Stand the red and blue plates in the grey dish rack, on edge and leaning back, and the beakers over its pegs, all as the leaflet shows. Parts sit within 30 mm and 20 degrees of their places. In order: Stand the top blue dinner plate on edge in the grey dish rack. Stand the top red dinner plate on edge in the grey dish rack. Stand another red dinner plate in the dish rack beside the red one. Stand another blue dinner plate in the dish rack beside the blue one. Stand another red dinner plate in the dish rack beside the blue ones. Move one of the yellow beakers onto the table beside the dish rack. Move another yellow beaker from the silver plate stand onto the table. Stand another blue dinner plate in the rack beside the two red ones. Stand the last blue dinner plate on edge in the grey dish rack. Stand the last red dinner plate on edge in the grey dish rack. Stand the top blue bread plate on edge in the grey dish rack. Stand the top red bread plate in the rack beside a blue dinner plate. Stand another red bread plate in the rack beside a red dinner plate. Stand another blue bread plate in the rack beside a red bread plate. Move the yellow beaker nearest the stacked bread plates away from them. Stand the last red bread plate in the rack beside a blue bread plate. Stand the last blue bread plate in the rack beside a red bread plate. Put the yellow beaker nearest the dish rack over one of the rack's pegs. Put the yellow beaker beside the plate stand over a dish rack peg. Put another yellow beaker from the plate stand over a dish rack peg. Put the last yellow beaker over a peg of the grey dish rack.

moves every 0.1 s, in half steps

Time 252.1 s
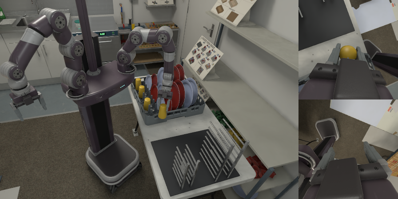C540 R369664410500600500430500428094e398572463 L528723487486582445403501525048e525608520

L423480591502516501500e479476565
L424484586500516500500
L426492578501514498500
L444516559502512501500
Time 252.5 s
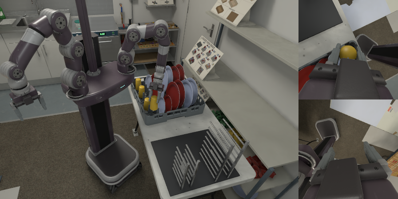C540 R369663410500600500430500428094e398573463 L513721503482582446406502534048e520604534

L466538537503510502500
L485532519
hold
L499500502
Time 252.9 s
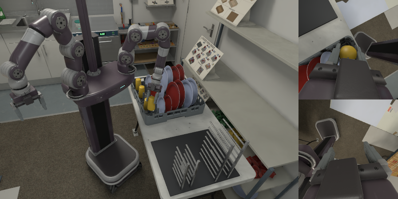C540 R369663410500600500430500428094e398573463 L510726507479583448407500538048e523609538

hold
hold
hold
hold
hold
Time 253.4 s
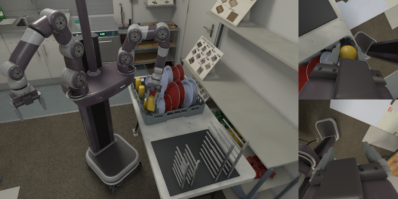C540 R369664410500600500430500428094e398573463 L510726507479583448407500538048e523609538

hold
L501500498
hold
L501500498500502500500
hold
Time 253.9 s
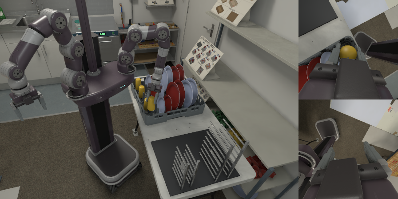C540 R369664410500600500430500428094e398573463 L510726507479583448407500538048e523609537

L500498500500500500500
L501502503
L503522509
L506546516
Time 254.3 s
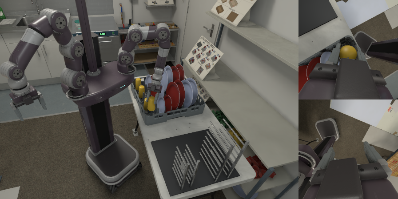C540 R369664410500600500430500428094e398573463 L510727507479583448408500538048e524611538

L506564513
L503572507
L501568503
L500556500
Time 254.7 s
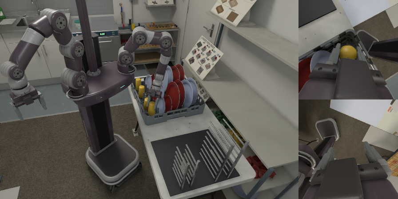C540 R369663410500600500430500428094e398573463 L511743509478582448408500538048e529626540

L500540500
L499528502501500498518
L501514503
L500504500
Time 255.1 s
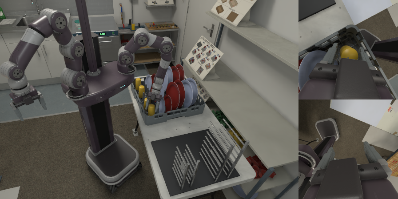C540 R369664410500600500430500428094e398573463 L511749509479583448408500538066e530632540

L500500500
hold
hold
L504480512
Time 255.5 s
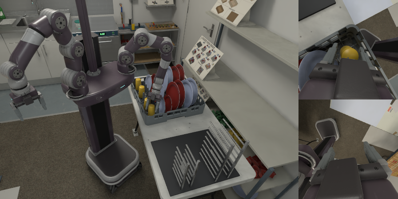C540 R369664410500600500430500428094e398573463 L511749509479583448408500538066e530633540

L509460523
L512442529
L510428528
L505414518
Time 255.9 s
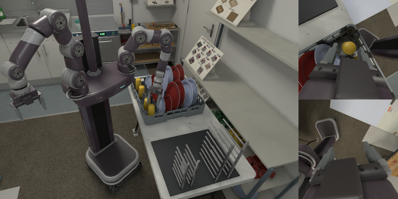C540 R369664410500600500430500428094e398573463 L514736515480583448407501538066e528621546

L501406506
L498406499
L499412497
L498426499
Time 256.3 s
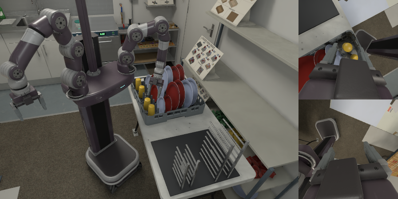C540 R369664410500600500430500428094e398573463 L514718515480583449407501538066e521602545

L498444499
L498470499
hold
L498498499
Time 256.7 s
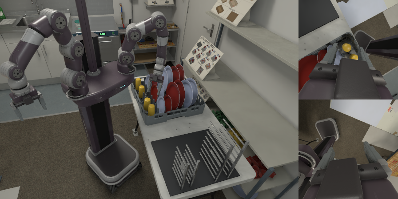C540 R369664410500600500430500428094e398573463 L514712515479583448408500538066e517596544

hold
L500498500
hold
hold
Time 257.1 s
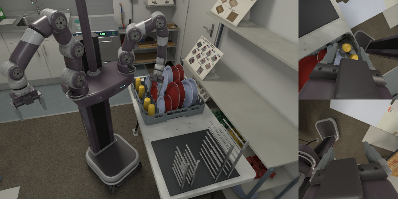C540 R369664410500600500430500428094e398573463 L514712515479583448408500538066e517595544

hold
hold
hold
hold
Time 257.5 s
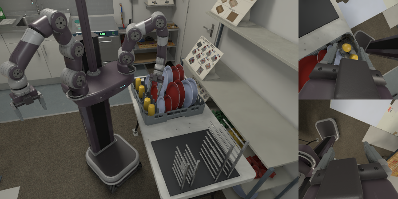C540 R369664410500600500430500428094e398573463 L514712515479583448408500538066e517596544

done
